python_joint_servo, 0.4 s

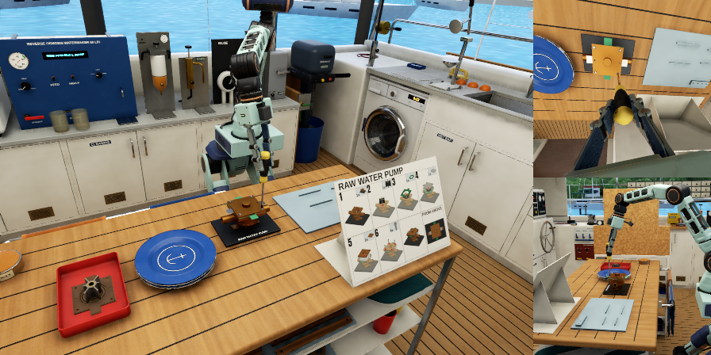R joints 8 26 -27 76 27 71 -60, 581 -204 266, 27 11 -96, -36 93 1, 32. Torso joints 237. Base. Camera 1389 -648 745, -75 43 -50, 47 88 5
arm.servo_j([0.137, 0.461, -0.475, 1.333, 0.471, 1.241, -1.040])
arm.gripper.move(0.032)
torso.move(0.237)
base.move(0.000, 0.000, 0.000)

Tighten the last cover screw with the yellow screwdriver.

arm.servo_j([-0.090, 0.419, -0.657, 1.443, 0.393, 1.097, -0.422])
arm.gripper.move(0.000)
